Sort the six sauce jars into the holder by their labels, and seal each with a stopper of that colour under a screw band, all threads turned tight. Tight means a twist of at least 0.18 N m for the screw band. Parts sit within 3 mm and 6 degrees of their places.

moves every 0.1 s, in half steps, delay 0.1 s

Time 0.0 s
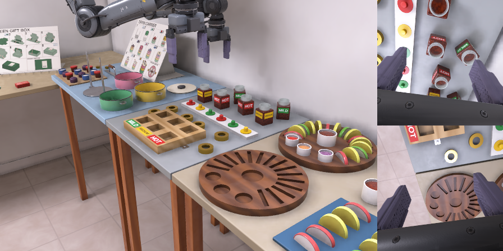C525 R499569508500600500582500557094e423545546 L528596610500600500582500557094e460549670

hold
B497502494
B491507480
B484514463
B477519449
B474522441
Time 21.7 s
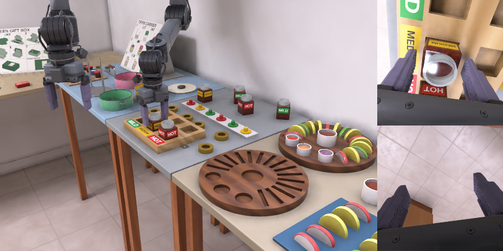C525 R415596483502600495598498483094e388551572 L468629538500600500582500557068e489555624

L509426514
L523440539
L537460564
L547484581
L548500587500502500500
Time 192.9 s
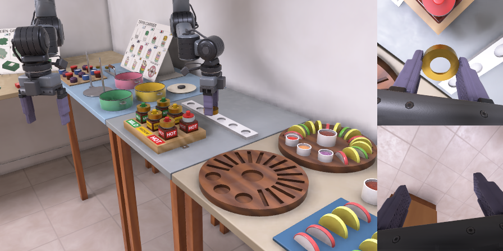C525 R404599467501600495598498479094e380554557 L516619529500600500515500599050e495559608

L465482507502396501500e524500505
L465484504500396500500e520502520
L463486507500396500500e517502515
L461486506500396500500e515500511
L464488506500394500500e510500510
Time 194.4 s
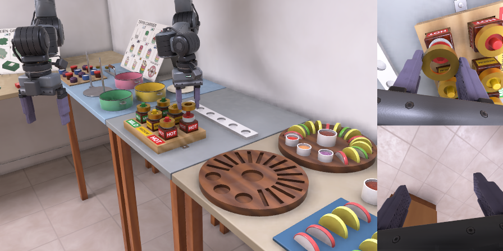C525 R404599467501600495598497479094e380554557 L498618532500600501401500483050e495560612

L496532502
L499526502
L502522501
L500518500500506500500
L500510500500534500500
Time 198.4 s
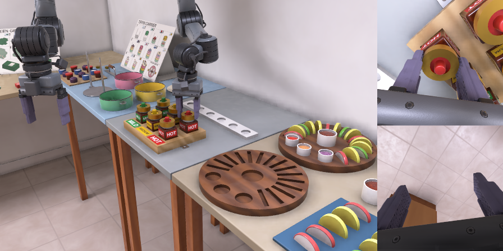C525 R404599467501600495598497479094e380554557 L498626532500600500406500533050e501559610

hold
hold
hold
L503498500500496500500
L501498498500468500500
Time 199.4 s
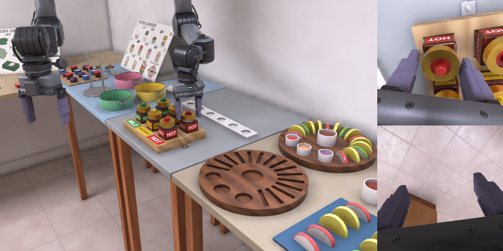C525 R404599467501600495598498479094e380554557 L498626532500600501411500454061e495560615

L497500500498398499500
L500500500500400500500
L500500500500400500500
L501498498498398499500
L500500500501398498500
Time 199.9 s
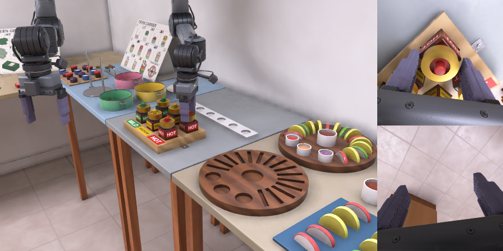C525 R404599467501600495598498479094e380554557 L498626532500600500489500401061e492561620

L498500499501398498500
L500500497498400499500
L502500501500400500500
L502500501500398500500
L498500499500400500500
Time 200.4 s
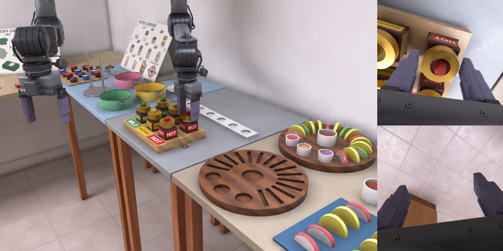C525 R404599467501600495598498479094e380554557 L498626532500600500577500436061e490561622

L500502500501410498500
L500500500501424498500
L502500501500456500500
hold
hold
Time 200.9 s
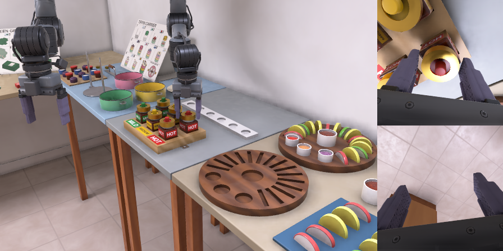C525 R404599467501600495598498479094e380554557 L498626532500600500599500486061e489561621

L501500498500502500477
hold
L500500500
hold
hold
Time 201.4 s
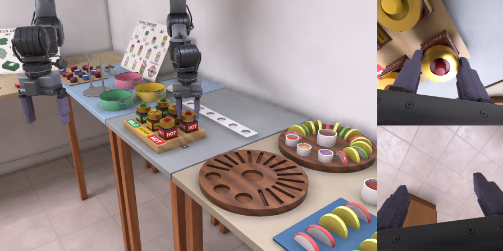C525 R404599467501600495598498479094e380554557 L498626532500600500599500486050e490561621

hold
L500500500500506500490
L500500500500534500500
L500500500500566500500
L500500500500590500500
L500500500500602500500
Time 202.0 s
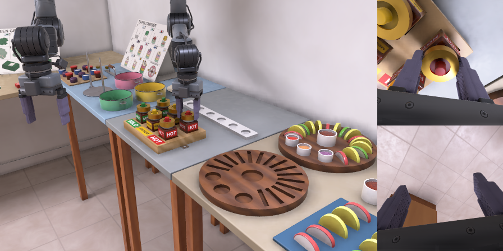C525 R404599467501600495598498479094e380554557 L498626532500600500588500452050e490561621

L500500500500606500500
L500500500500608500500
L500500500500608500500
L500500500500608500500e504498495
L500500500500608500500
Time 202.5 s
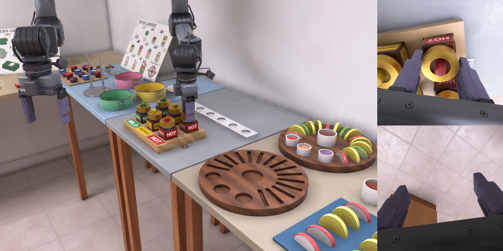C525 R404599467501600495598498479094e380554557 L498627532500600500504500400050e492561620

L500500500500608500500
L501502498500606500500
L500502500500606500500
L500502500500608500500
L500502500502606501500
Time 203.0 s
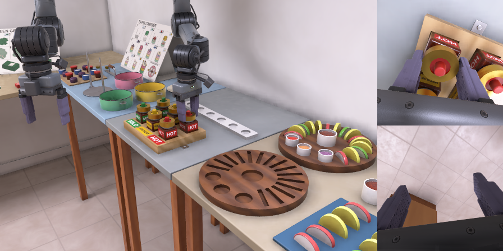C525 R404599467501600495598498479094e380554557 L498627532500600500416500446050e496560616

L500502500502600501500
L500502500500592500500e522494479
L501500498500574500500
L500500500500556500500
L500500500500530500500
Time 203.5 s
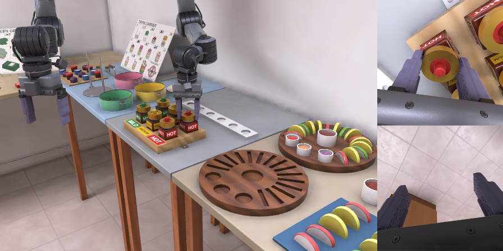C525 R404599467501600495598498479094e380554557 L498627532500600500404500526050e502559611

L500500500
L500500500500504500500
hold
L500500500500502500516
hold
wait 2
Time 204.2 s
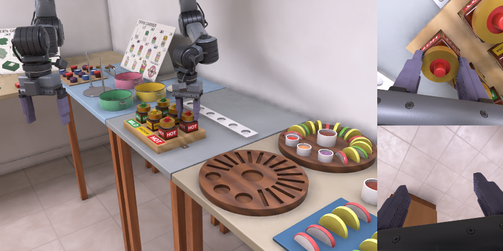C525 R404599467501600495598498479094e380554557 L498627532500600500406500534052e503559610

hold
hold
L500496500
L498478499e461504499
L498460496500500500528e428506497
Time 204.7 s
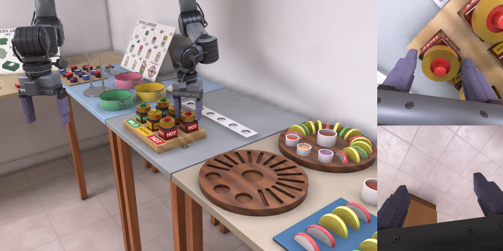C525 R404599467502600495598497479094e380554557 L498625532500600500406500534066e499559610

L499452487e419502488
L504448474e433494476
L506448450e462486453
L506454430e493480435
L507464433
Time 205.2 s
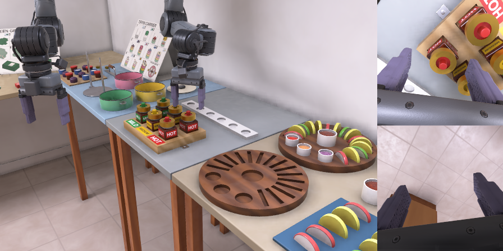C525 R404599467501600495598498479094e380554557 L499611521500600500406500534094e486557600

L504474451
L500488476
L500496493
hold
hold
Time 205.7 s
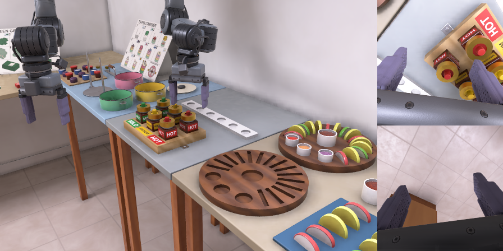C525 R404599467501600495598498479094e380554557 L499608515500600500406500534094e487555594

hold
hold
hold
hold
hold
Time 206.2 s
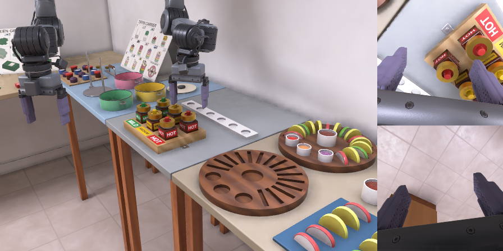C525 R404599467501600495598498479094e380554557 L499608515500600500406500534094e487555594

hold
hold
hold
hold
hold
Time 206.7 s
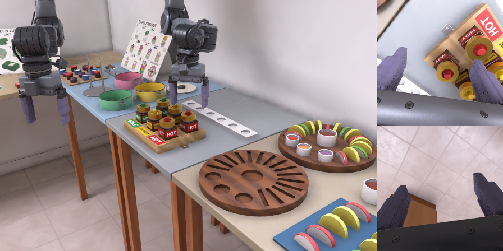C525 R404599467501600495598498479094e380554557 L499608515500600500406500534094e487555594

done
